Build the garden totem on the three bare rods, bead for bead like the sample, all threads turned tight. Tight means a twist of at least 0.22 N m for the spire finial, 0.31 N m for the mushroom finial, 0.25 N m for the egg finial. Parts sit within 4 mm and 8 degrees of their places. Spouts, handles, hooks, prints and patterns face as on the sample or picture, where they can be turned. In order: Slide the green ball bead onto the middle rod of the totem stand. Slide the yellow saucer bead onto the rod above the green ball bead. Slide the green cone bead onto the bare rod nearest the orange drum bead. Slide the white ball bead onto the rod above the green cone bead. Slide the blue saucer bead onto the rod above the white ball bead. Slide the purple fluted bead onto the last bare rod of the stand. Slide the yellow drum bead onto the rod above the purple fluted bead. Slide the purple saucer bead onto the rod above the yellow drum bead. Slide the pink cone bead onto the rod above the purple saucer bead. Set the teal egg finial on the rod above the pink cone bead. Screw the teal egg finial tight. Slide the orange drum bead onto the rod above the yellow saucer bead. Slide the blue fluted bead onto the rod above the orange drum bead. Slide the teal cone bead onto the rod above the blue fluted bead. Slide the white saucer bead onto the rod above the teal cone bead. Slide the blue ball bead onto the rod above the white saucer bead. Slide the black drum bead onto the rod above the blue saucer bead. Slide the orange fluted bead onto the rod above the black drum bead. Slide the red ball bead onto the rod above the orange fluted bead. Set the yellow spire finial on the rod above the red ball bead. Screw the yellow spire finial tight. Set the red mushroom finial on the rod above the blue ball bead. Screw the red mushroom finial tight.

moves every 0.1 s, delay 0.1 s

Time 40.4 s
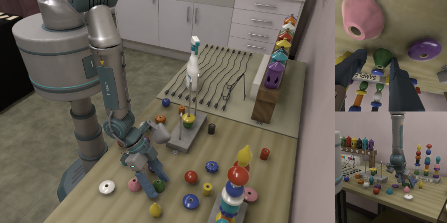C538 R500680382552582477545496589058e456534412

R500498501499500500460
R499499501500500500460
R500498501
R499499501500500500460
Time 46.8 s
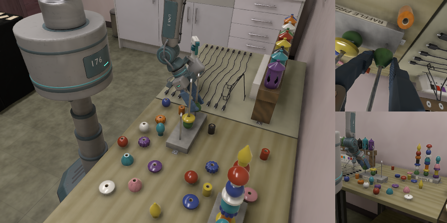C538 R538665469553582478543497590044e500516483

R498516499500500500510
R498506500500500500508
R498501500
hold
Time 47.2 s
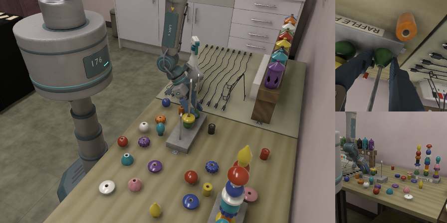C538 R538672469553582478543497590052e502525483

hold
hold
R495493503
R488487506
R478479508
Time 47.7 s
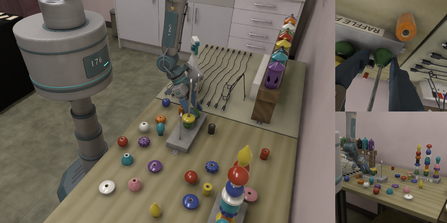C538 R538671469553582478543497590053e502524483

R471474505
R471474494500503499500
R474480480499507498500
R479489465499511496500
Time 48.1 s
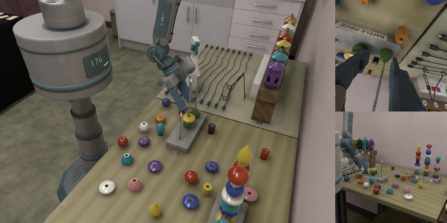C538 R527662470553582477545496589053e500515484

R481496456499513494500
R471499461498513496500
R459500473498512498503
R451500489499509500500
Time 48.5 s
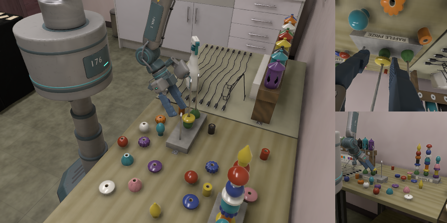C538 R517659454553578466559495580053e498516472

R447501501499506502500
R447501510499503503500
R449502514500502504500
R454505514500502504500
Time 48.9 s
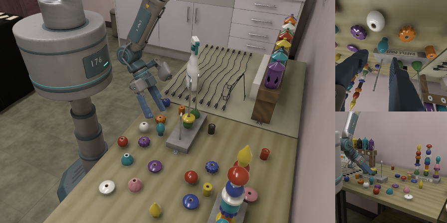C538 R495660454548579461567497574056e498522468

R460508511501501505500
R475511506
R489512500
R496508498
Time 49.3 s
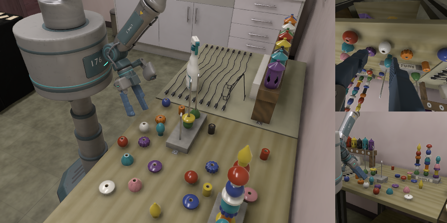C538 R479664458542582461568500573056e500532468

hold
hold
hold
hold
hold
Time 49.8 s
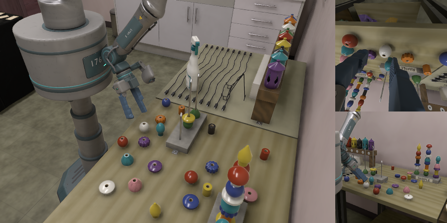C538 R478666458542582461568500573056e500535466

R500499501
hold
hold
hold
R502507497
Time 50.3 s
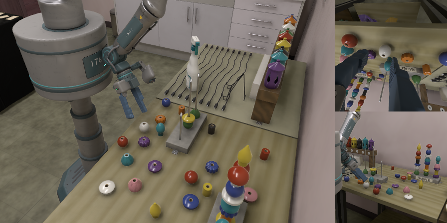C538 R479666458542582461568500573056e500534467

R505516494
R509524490
R511528487500501500500
R509524488
